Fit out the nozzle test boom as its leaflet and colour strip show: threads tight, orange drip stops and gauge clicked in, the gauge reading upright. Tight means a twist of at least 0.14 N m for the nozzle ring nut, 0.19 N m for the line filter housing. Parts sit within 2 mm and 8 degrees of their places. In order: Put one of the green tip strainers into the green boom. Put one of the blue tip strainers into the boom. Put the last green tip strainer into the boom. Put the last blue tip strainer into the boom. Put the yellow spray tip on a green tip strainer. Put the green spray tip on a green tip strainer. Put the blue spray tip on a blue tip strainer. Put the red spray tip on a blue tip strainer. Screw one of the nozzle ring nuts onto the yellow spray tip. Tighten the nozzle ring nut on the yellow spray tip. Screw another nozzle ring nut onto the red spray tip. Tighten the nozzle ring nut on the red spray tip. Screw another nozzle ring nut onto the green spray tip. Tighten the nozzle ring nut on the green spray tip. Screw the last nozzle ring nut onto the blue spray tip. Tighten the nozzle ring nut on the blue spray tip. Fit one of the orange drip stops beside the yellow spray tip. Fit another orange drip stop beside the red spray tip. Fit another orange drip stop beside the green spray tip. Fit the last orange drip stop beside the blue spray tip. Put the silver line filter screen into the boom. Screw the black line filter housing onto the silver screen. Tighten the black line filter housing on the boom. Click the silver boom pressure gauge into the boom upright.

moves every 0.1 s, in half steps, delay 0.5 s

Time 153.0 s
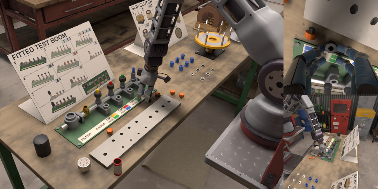C537 R508690494486599503475500403026t519480647i518522647m482520646r482480647e541540466

R494468508500494500500t500519493r500510496
R485450519500484500500t500518493m500491496r500509496
R476438531500476500500t500517494i500476491m500492497r500508497
R470430539500472500500t500515494i500478492m500495498r500506498
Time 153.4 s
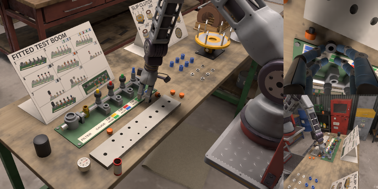C537 R508690494486599503475500403024t519482646i518521646m482509642r482492642e541540466

R469428543500468500500t500514495i500481493m500497499r500503499
R466430546500466500500t500512496i500483495m500499500r500501500
R463434549500464500500t500510496i500485495m500501500r500499500
R463444549498464501500t500509497i500487496m500502501r500498501
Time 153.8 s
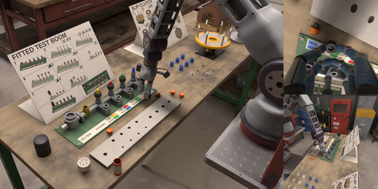C537 R506682497486599503483500401023t519482647i518521646m482506642r482495642e544535464

R465454549498464501500t500508497i500489496m500504501r500496501
R468468544500468500500t500507498i500489497
R473482534500476500500m500503501r500497501
R485492519500486500500t500509497i500486496m500499500r500501500
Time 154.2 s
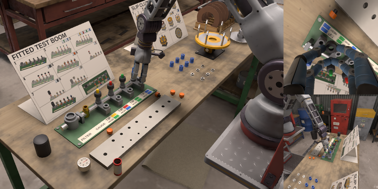C537 R499666506486599499507500400024t519482647i518521647m482507643r482494643e548531463

Rt500511496i500484494m500496498r500504498
hold
Ri500485495m500498499r500502499
R500502500t500510496
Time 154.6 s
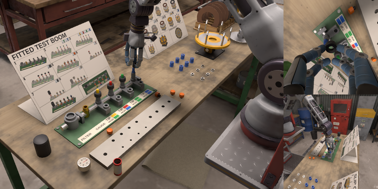C537 R492657516487599495532500405024t519481647i518522647m482511643r482491643e547534465

R500516500
R502532499
R502538499
R502534499t500512495i500483494m500498499r500503499
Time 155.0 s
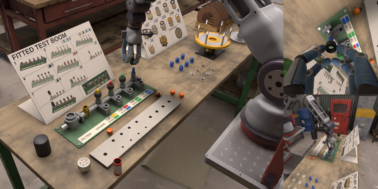C537 R491657518487599495536500407024t519481647i518521647m482508642r482493642e546535466

R500524500t500513496m500497499
R500516500i500482494r500503499
R500516500m500497499
R500518500t500512496i500483495m500498500r500501500
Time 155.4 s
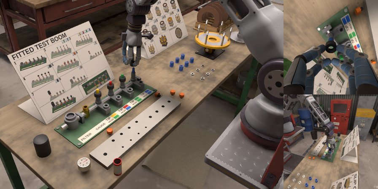C537 R491661518487599495536500407024t519481647i518521647m482508642r482493642e545537467

R500516500t500510497i500486496m500501501r500499501
R500512500t500508497i500489496m500504501r500496501
R500508500t500506498i500491497m500506502r500494502
R500504500t500505498i500493498m500507502r500494502
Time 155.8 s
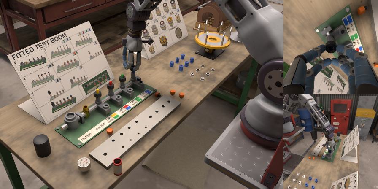C537 R491667518487599495536500407024t519482647i518521647m482508642r482494642e544540469

Ri500492498m500504501
Rt500508497i500487496m500498499r500502499
Rt500511496i500482494m500492497r500508497
Rt500514495i500478492m500488496r500512495
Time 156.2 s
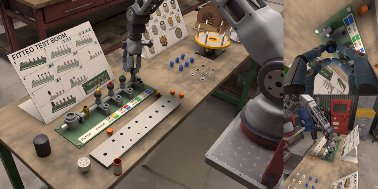C537 R491669518487599495536500407024t519482647i518522647m482510643r482492643e543542470

Rt500511496i500483494m500493497r500507497
R500502500t500504499i500494499m500502501r500498501
Rt500499500i500501500m500506502r500494502
Ri500501500m500506502r500494502
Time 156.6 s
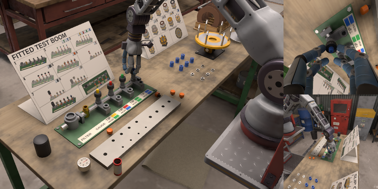C537 R491669518487599495536500407024t519482647i518522647m482512643r482490644e543542470

Rt500499500i500501500m500505501r500495501
Rt500499500i500501500r500496501
Rt500497500i500503500m500504500r500496500
Rt500492499i500507499m500509501r500490501
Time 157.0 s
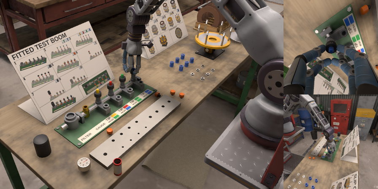C537 R491670518487599495536500407025t519481647i518522647m482509643r482492643e543542470

Rt500494500i500505500m500510502r500489502
Ri500502500m500508502r500490502
R500498500i500499500m500505501
R500486500500502500500i500498500m500503501r500497501
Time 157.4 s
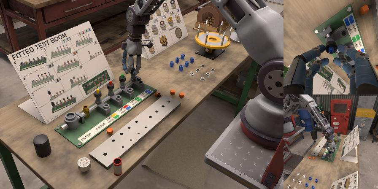C537 R491670518487599495536500407029t519479647i518524647m482515644r482487644e543542470

R498472501501508497500i500498500
R499466503502522493500
R497472503503536489500m500501500r500499500
R497484505504544486500
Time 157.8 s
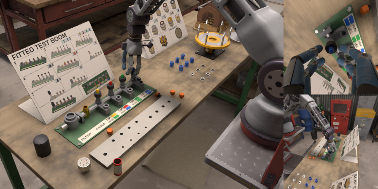C537 R491670518487599495536500407040t519473647i518528647m482524646r482476646e543542470

R495494506502544485500
R497504505500534487500
R499510503501524491500
hold
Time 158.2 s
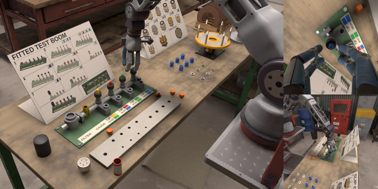C537 R491663518492600498516500401038t519473647i518527647m482526647r482474647e544538467

R500502500500504500500
hold
hold
R500508500
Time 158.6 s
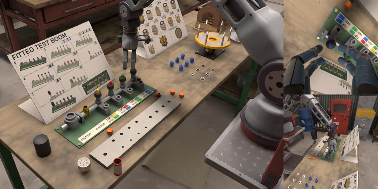C537 R491664519499600500494500400038t519473647i518527647m482526646r482474647e541541466

R500518500
R500526500
R500526500t500503500i500498500m500499500r500502500
R500520500t500506500i500495500m500495500r500505500
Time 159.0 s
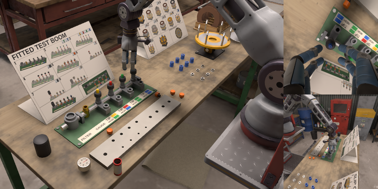C537 R491664519500600500493500400038t519473647i518527647m482526646r482474647e541541466

R498512501t500506500i500495500r500505500
Rt500506500i500495500m500495500r500505500
R500502500t500505500i500495500m500495500r500505500
Rt500501499i500499500m500495500r500505500
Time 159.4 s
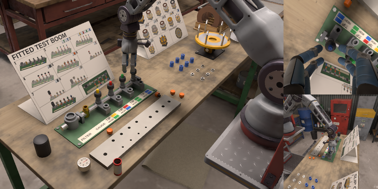C537 R491669519500600500493500400035t519475647i518526647m482526646r482474647e539544468

Rt500506498i500494498m500495499r500505499
Rt500512495i500484494m500487495r500513495
Rt500518493i500476490m500480491r500520491
R500500500500508500500t500522490i500470486m500477488r500523488
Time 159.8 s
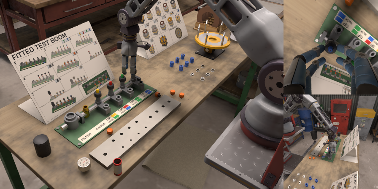C537 R491670519499600500493500400026t519480647i518522647m482521646r482480647e539544468

R502500508500548500500t499531483i500458475m500473482r500527481
R506500513499592498500t499533482i500457473m500473482r500527481
R509500514499612498500t500534481i500455472m500472481r500528481
R511500513500616500500m500473482
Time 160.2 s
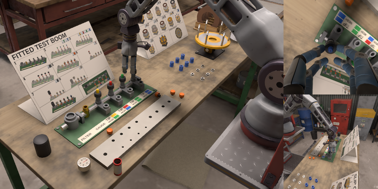C537 R491671519499600500493500400024t519481647i518520646m482508642r482493642e539545468

R514498510500618500500
R517498507499618498500
R518500503499618498500
R517500501500618500500
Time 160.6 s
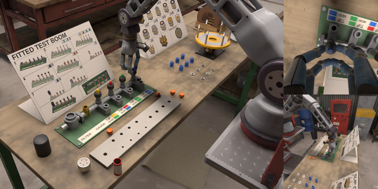C537 R492671521500600500441500419022t518482646i518519646m482505640r482495640e539545469

R518498497500616500500
R517498493499616498500
R513500489499618498500
R510498486500618500500
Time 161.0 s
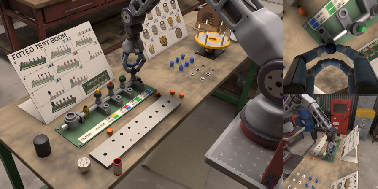C537 R496671523500600500400500505022t518482646i518519646m482505640r482495641e541545471

R507498483502618499500
R505500482499618498500
R501500483500616500500
R497498482500616500500
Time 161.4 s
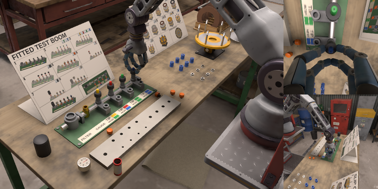C537 R499671522500600500431500572022t518482646i518519646m482505640r482495641e543543470

R493498483499618498500
R490500487499618498500
R486500490500618500500
R485500492500618500500
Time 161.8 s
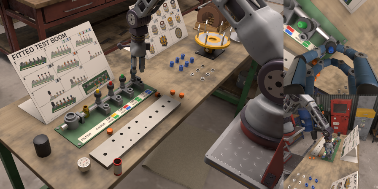C537 R500671518500600500511500599022t518482646i518519646m482505640r482495641e543541469

R484500495500616500500
R483500499500616500500
R482500503500618500500
R485500505499610498500t500526488i499464481m500479487r500522487
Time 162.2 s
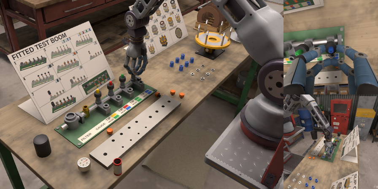C537 R498671515500600500583500556022t518482646i518519646m482505640r482495641e542540467

R490500503499566498500t500509497i500486496m500492497r500508497
R500500500500512500500t500499500i500500501m500500501r500501500
R510500497500452500500i500501500m500501500r500500499
R515500495500406500500t500500499r500500499
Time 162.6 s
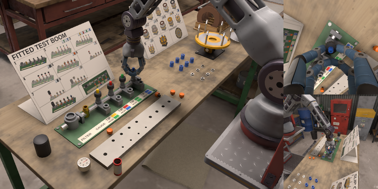C537 R493671514499600500593500463022t518482646i518519646m482505640r482495641e540541466

R518500497501386502500t500500499i500500499m500500499r500500499
R519500500501384502500t500498500i500502500m500502500r500498500
R518500505500382500500t500495500i500506500m500510502r500490502
R515500508500382500500t500494500m500514504r500486504
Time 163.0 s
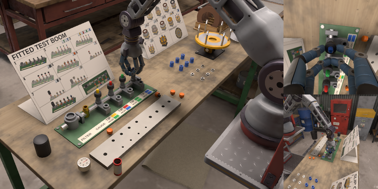C537 R494671514500600500595500469027t518479647i518521647m482507642r482493642e540542467

R512500511501382502500t500496500i500503500m500514504r500486504
R511500513501382502500t500499500m500510503r500490503
R507500517500384500500t500501500r500494501
R504500520500384500500m500503501r500496501
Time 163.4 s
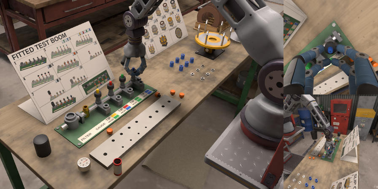C537 R497671515500600500590500543031t518476646i518523647m482510642r482491642e542540467

R500500519500382500500
R497500516500382500500
R492500515500382500500m500501500
R490500514498382501500
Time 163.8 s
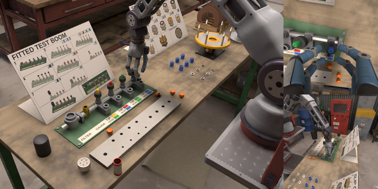C537 R500671518500600500515500599038t518473646i518527647m482524646r482476646e543540468

R485500513498384501500
R484502509501384502500
R482500503501382502500
R483500499500382500500t500501500i500498500m500498500r500501500
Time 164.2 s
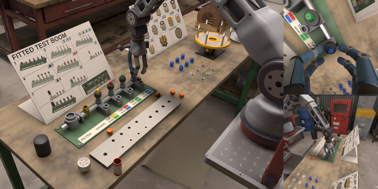C537 R499671521500600500442500581037t518473646i518527647m482525647r482474646e543542470

R482500497500382500500t500505500i500495500m500495500r500505500
R484500495500390500500t500508500i500492500m500492500r500508500
R490500495500428500500t500510500i500490500m500490500r500510500
R497500497500470500500t500504500i500495500m500495500r500505500
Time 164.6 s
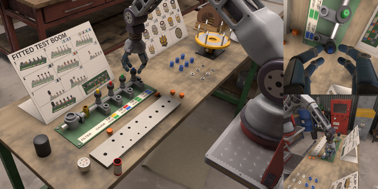C537 R495671523500600500400500497037t518473646i518526647m482526647r482474646e542545471

R500500500501496502500t500499500i500500499m500495500r500505500
R501502502500512500500t500513495i500480492m500485493r500515493
R508502504500554500500t500526488i500464482m500469483r500531483
R513500507500596500500t500534481i500454471m500462473r500538473
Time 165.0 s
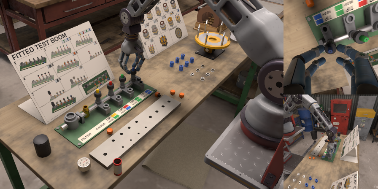C537 R492671522500600500422500437026t519480647i518521647m482517647r482483647e540546470

R518500505500614500500i500456472m500470479r500530479
R517500501500616500500t500534481i500455471m500470479r500530479
R516498497500618500500t500533482
R517498495499618498500
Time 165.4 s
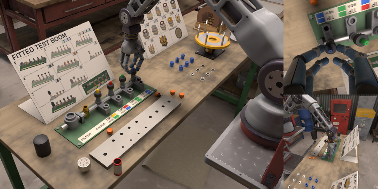C537 R493671523500600500409500459023t519481646i518519646m482505642r482495642e540546470

R514498491499618498500t500531484i500457474m500473482r500527482
R513498488500618500500i500456473m500472481r500528481
R510498484500620500500t500533482i500455471m500470479r500530479
R505500484499620498500t500530485i500458475m500473483r500526483
